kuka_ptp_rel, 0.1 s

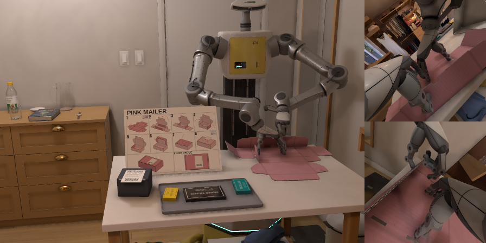R joints 48 26 -58 81 77 -55 -40, 627 2 16, 1 3 -100, 3 100 3, 104, tips 9 -9 132, 25 113 135, 5 115 135, -11 114 131. L joints 53 44 -98 114 -7 -67 104, 562 71 55, 23 -5 -97, -95 21 -23, 32, tips 14 -17 122, 16 -83 123, 7 -47 80, -11 -44 72. Torso joints 806. Base. Camera 2360 -526 633, -97 6 -25, 6 100 -2

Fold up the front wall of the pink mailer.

R: GRIP(92.1)
L: PTP_REL {A1 -0.40, A2 0.73, A3 0.32, A4 -0.91, A5 -0.77, A6 1.71, A7 0.05}
L: GRIP(23.2)
L: SET_thumb({thumb_x 0.0, thumb_y -0.9, thumb_z -0.1})
